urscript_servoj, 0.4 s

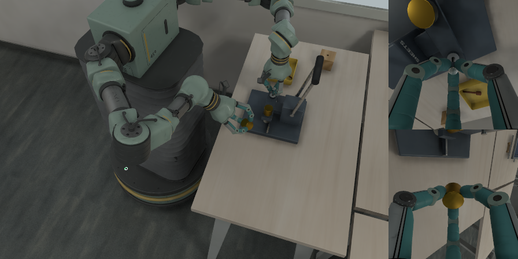R joints 102 43 -109 136 -155 72 -77, 491 -95 144, 60 34 -73, 80 -34 50, 24, tips 0 -20 146, 17 10 146, -18 10 146. L joints 87 27 -82 96 -133 120 -139, 512 113 113, 0 0 -100, -98 -22 0, 8, tips 0 11 146, 10 -6 146, -11 -6 146. Torso joints 257. Base. Camera 747 -793 1163, -32 48 -82, 87 49 -5
servoj([1.7878, 0.7515, -1.9015, 2.3719, -2.7093, 1.2524, -1.3492]) # right
rq_move(211) # right
set_thumb([0.000, -0.020, 0.146]) # right
set_index([0.017, 0.010, 0.146]) # right
set_middle([-0.018, 0.010, 0.146]) # right
servoj([1.5209, 0.4791, -1.4318, 1.6788, -2.3200, 2.0880, -2.4343]) # left
rq_move(241) # left
set_thumb([0.000, 0.011, 0.146]) # left
set_index([0.010, -0.006, 0.146]) # left
set_middle([-0.011, -0.006, 0.146]) # left
set_torso([0.257])
set_base([0.000, 0.000, 0.0000])

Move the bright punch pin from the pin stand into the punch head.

rq_move(238) # right
set_thumb([0.000, 0.002, 0.134]) # right
set_index([-0.011, -0.006, 0.126]) # right
set_middle([0.011, -0.006, 0.126]) # right
servoj([1.4823, 0.4811, -1.4419, 1.6822, -2.3362, 2.0497, -2.4144]) # left
rq_move(255) # left
set_thumb([0.000, 0.010, 0.145]) # left
set_index([0.008, -0.004, 0.144]) # left
set_middle([-0.009, -0.004, 0.144]) # left
set_base([0.000, 0.000, -0.0005])
